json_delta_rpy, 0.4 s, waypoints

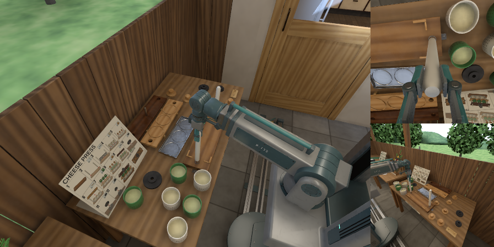R 505 -132 262, 0 0 -100, 7 100 0, 25. Base. Camera 328 480 1030, 25 -64 -73, -93 -36 -1

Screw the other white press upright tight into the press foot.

{"arm": {"grip": 0.42}}
